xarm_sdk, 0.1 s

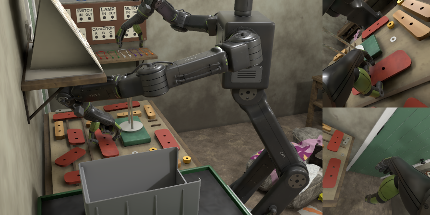R 474 -217 259, 0 0 -100, 100 0 0, 78, tips 15 0 124, 21 93 125, 4 93 125, -12 94 122, -27 95 107. L 513 258 24, -2 0 -100, 92 39 -2, 31, tips 14 -15 112, 15 -79 112, 6 -45 63, -10 -42 57, -22 -42 51. Base. Camera 260 1349 630, 5 -92 -40, -100 -5 -1
right.set_servo_cartesian([474.5, -217.3, 259.0, -180.0, 0.0, 90.3])
right.set_gripper_position(692)
right.move_thumb(15.2, 0.2, 124.3)
right.move_index(21.0, 93.5, 125.3)
right.move_middle(4.0, 93.1, 125.3)
right.move_ring(-12.4, 94.1, 121.6)
right.move_little(-27.3, 94.6, 107.2)
left.set_servo_cartesian([513.0, 257.6, 23.8, -179.1, -0.2, 112.7])
left.set_gripper_position(277)
left.move_thumb(14.5, -15.4, 111.6)
left.move_index(15.1, -78.8, 112.4)
left.move_middle(6.1, -44.6, 63.0)
left.move_ring(-10.0, -41.9, 56.6)
left.move_little(-21.7, -41.6, 51.4)
base.move(0.0, 0.0, 0.0)

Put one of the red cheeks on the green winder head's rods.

right.set_servo_cartesian([474.5, -217.4, 258.8, -180.0, 0.0, 90.3])
right.set_gripper_position(693)
right.move_thumb(15.3, -0.1, 124.3)
right.move_index(21.0, 93.4, 125.8)
right.move_middle(4.0, 92.7, 125.3)
right.move_ring(-12.6, 94.7, 121.6)
right.move_little(-27.2, 94.7, 107.3)
left.set_servo_cartesian([511.6, 258.3, 34.8, -179.0, -0.2, 113.7])
left.set_gripper_position(144)
left.move_thumb(14.6, -26.2, 109.8)
left.move_index(16.7, -68.4, 109.4)
left.move_ring(-10.5, -41.4, 57.0)
left.move_little(-21.2, -41.2, 51.4)
